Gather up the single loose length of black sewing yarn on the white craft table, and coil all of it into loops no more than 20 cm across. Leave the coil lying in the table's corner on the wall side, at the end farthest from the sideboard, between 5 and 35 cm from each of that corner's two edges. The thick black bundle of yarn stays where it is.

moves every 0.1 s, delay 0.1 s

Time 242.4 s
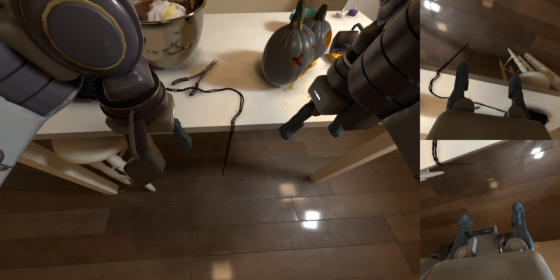C560 R542553283500600500600500504072e543524220 L479556279500600500400500496072e446527227

hold
B498499496
B493498485
B485496469
B477494454
B471492441
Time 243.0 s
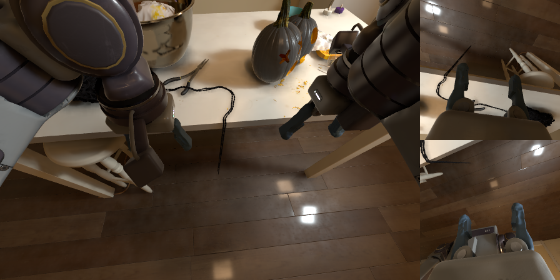C558 R541556286500600500600500503072e542528225 L478560283500600500400500496072e444531230

B466492432
B463492426
B462491423
B463491424
B465492430
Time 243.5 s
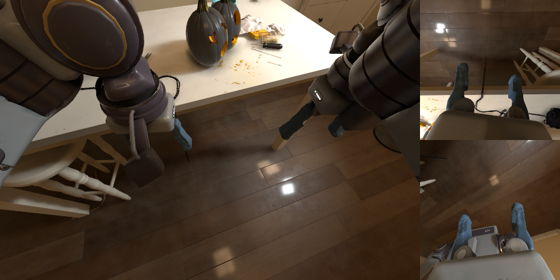C559 R545556285500600500600500503072e544527225 L481560282500600500400500497072e446531231

B469493438
B475494449
B482495463
B490497479
hold
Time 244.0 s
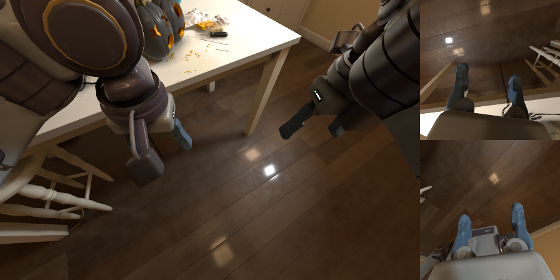C559 R544556286500600500600500504072e545528224 L481560282500600500400500496072e447531230

hold
hold
hold
hold
hold
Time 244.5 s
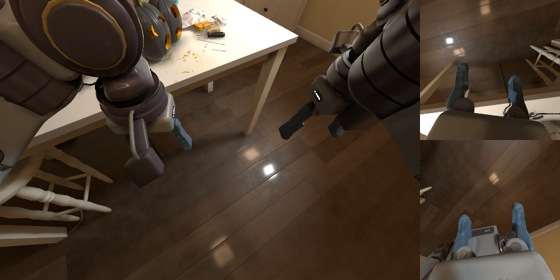C559 R542556286500600500600500505072e544527224 L478559282500600500400500494072e446530229

hold
hold
R500496500e500496500 L500496500e500496500
R500488500e500488500 L500488500e500488500
R500478500e499480500 L500478500e500480501
R500469500e498474501 L500469500e499475501
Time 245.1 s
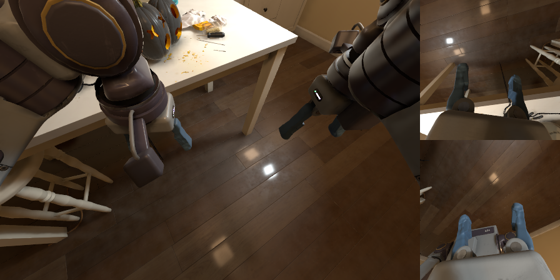C559 R542555286500600500600500505072e544527224 L478559282500600500400500494072e446530229

R500466500e498472501 L500466500e499472502
R500467500e499471501 L500467500e500471501
R500472500e501470500 L500472500e500470500
R500480500e502472499 L500480500e501472498
hold
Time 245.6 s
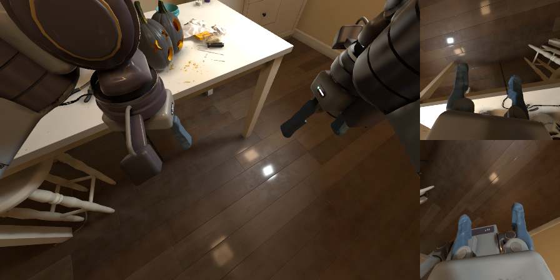C559 R541552287500600500600500505072e542525224 L478556282500600500400500495072e445529230

R500495500
hold
L500499500
hold
hold
hold
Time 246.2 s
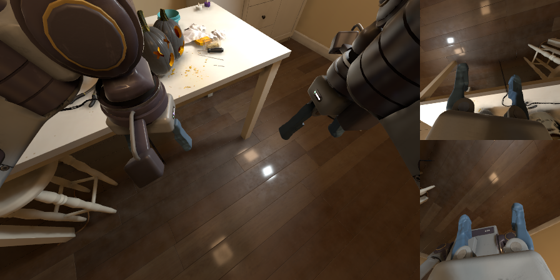C559 R541556286500600500600500505072e543528224 L478560282500600500400500494072e446531229

Le502499496
Le505496490
Le508493484
Le510492481
Le511493481
Le511494483
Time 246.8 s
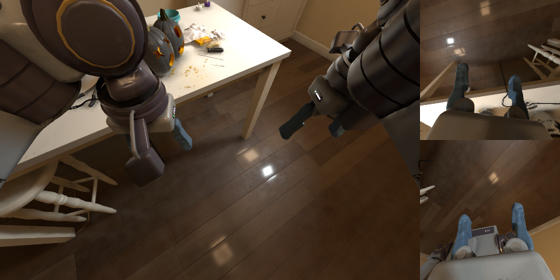C559 R541556286500600500600500505072e543528224 L478560282500600500400500494072e447529226

Le512495485
L499501501501500500468
L497505502
L493511505
L487520510502500501500
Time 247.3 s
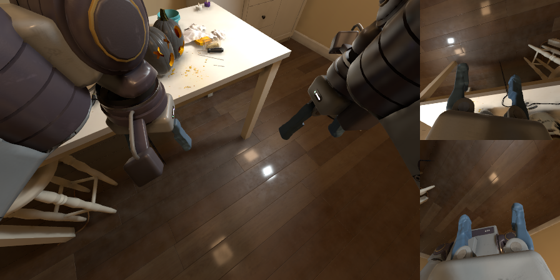C559 R541556286500600500600500505072e543528224 L477560282500600500400500494070e451528221

L480531515503500501500
L474542521505500501500
L468550524506500500500
L465555527506500500500
L463558528506500500500
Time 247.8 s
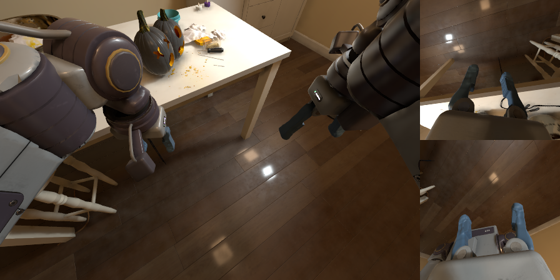C559 R541556286500600500600500505072e543528224 L470573288500600504400500495040e451528221

L463559529507500501500e500507517
L462559529507500501500e498509521
L462559528507500501500
L463560528508500501500
L464561527509500501500
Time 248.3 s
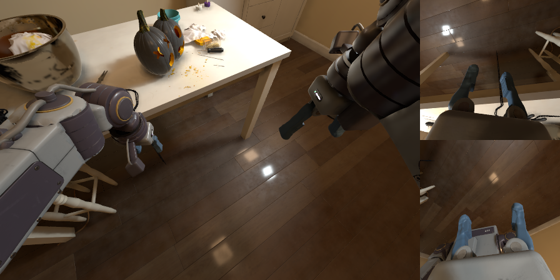C559 R541556286500600500600500505072e543528224 L456595299500599511400500495040e451531228

L467562526510500501500
L469563524512500501500
L473564521515500501500
L478566518519500501500
L483567515523500501500
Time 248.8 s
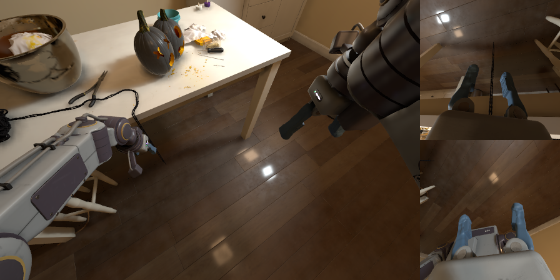C559 R541556286500600500600500505072e543528224 L443619309499597524400500495040e448538240

L489569512527500502500
L493570509530500502500
L496571507532499502500
L497571506532499502500
L499571506531500501500
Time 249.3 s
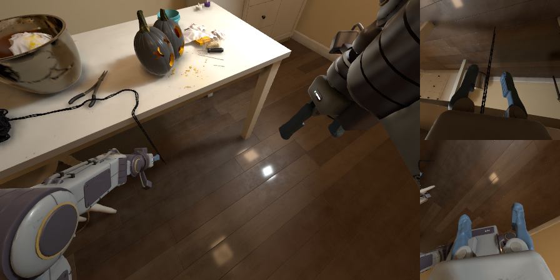C559 R541556286500600500600500505072e543528224 L438646315497584555400500495040e447549252

L500571508530500501500
L500570510528500501500
L500565510525500501500
L500558509520500501500
L500547507516500501500
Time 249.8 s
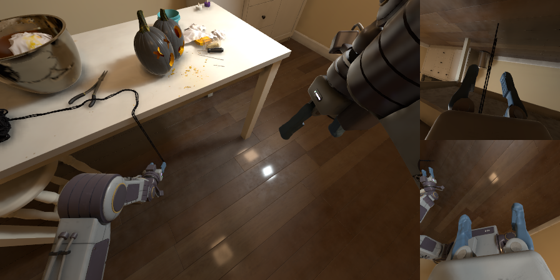C559 R541556286500600500600500505072e543528224 L437673319495557582400500495040e445579264

L500534505511500500500
L500522504507500500500
hold
L500505501
hold
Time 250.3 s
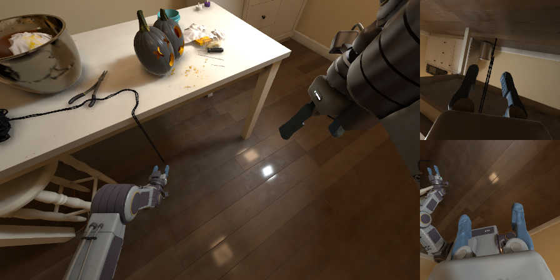C559 R541556286500600500600500505072e543528224 L437687321495544590400499495040e443599265

hold
L500500505500500499486
L500500511
L499500519
L498499524
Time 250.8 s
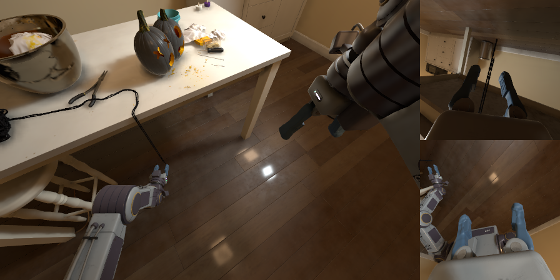C559 R541556286500600500600500505072e543528224 L437687323496544590400500495030e443599264

L498499525500499500500
L498499524
L499499519
L499499514
hold
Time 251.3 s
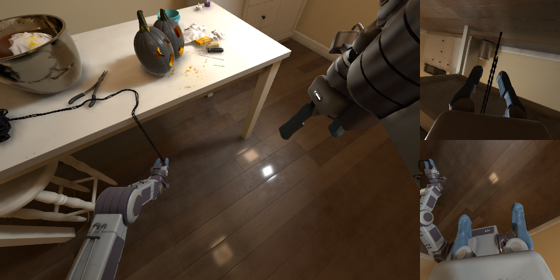C559 R541556286500600500600500505072e543528224 L437687332495544590400500494026e443602264

hold
L500500501
L500500500500500500474
hold
hold
hold
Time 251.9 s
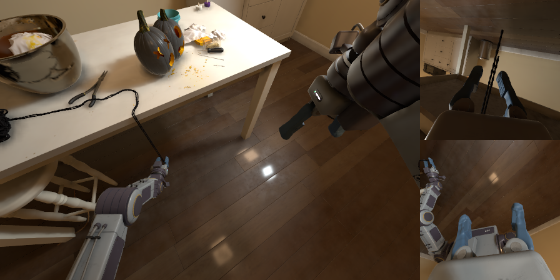C559 R541556286500600500600500505072e543528224 L436687333495544590400500494024e443603264

hold
hold
hold
hold
hold
